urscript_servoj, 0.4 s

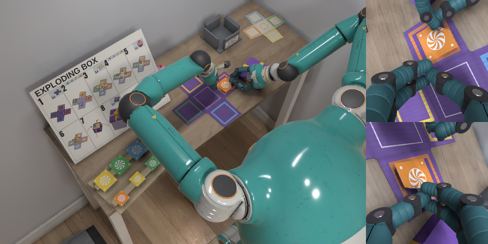R joints 109 85 -114 135 3 -38 133, 502 -180 810, 66 39 -64, 75 -26 61, 0, tips 0 -4 144, 12 1 144, -12 0 144. L joints 117 39 -90 93 -91 49 -123, 529 -100 844, 17 -43 -89, -88 34 -33, 0, tips 0 7 145, 12 -2 146, -12 -3 146. Torso joints 390. Base. Camera -162 503 2021, 43 -29 -85, -56 -83 0
servoj([1.8946, 1.4789, -1.9879, 2.3506, 0.0582, -0.6574, 2.3265]) # right
rq_move(255) # right
set_thumb([0.000, -0.004, 0.144]) # right
set_index([0.012, 0.001, 0.144]) # right
set_middle([-0.012, 0.000, 0.144]) # right
servoj([2.0468, 0.6770, -1.5627, 1.6298, -1.5843, 0.8560, -2.1429]) # left
rq_move(255) # left
set_thumb([0.000, 0.007, 0.145]) # left
set_index([0.012, -0.002, 0.146]) # left
set_middle([-0.012, -0.003, 0.146]) # left
set_torso([0.390])
set_base([0.000, 0.000, 0.0000])

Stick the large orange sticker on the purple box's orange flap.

servoj([1.8997, 1.4783, -1.9865, 2.3396, 0.0681, -0.6466, 2.3207]) # right
set_thumb([0.000, 0.021, 0.126]) # right
set_index([0.012, -0.017, 0.135]) # right
set_middle([-0.012, -0.017, 0.134]) # right
set_index([0.012, -0.001, 0.146]) # left
set_base([0.000, 0.000, 0.0001])
